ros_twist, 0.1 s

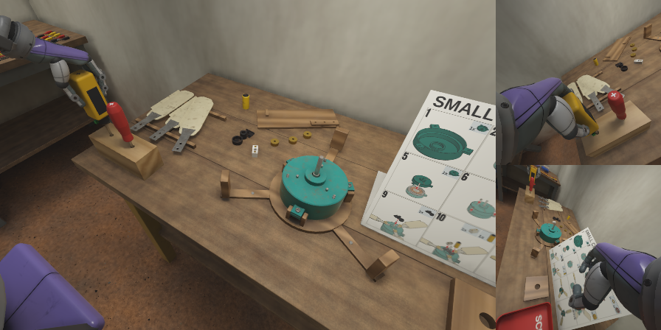R 463 -331 322, 0 0 -100, 61 79 0, 16, tips 17 25 106, 17 69 108, 6 44 74, -10 40 66. L 390 623 191, 1 -8 -100, -100 1 -2, 36, tips 16 -19 125, 21 -70 126, 4 -70 125, -12 -65 122. Base. Head 32 47. Camera 161 43 490, 58 36 -73, 53 -85 0

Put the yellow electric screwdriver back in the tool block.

right_twist: {linear: {x: 0.000, y: 0.000, z: 0.000}, angular: {x: 0.00, y: 0.00, z: 0.00}}
right_gripper: {position: 0.016}
right_thumb: {thumb_x: 0.000, thumb_y: 0.000, thumb_z: 0.000}
right_index: {index_x: 0.000, index_y: 0.000, index_z: 0.000}
right_middle: {middle_x: 0.000, middle_y: 0.000, middle_z: 0.000}
right_ring: {ring_x: 0.000, ring_y: 0.000, ring_z: 0.000}
left_twist: {linear: {x: 0.002, y: -0.001, z: -0.050}, angular: {x: 0.00, y: 0.00, z: 0.00}}
left_gripper: {position: 0.021}
left_thumb: {thumb_x: 0.000, thumb_y: 0.000, thumb_z: 0.000}
left_index: {index_x: 0.000, index_y: 0.000, index_z: 0.000}
left_middle: {middle_x: 0.000, middle_y: 0.000, middle_z: 0.000}
left_ring: {ring_x: 0.000, ring_y: 0.000, ring_z: 0.000}
cmd_vel: {linear: {x: 0.000, y: 0.000}, angular: {z: 0.00}}
head: {pan: 0.00, tilt: 0.00}
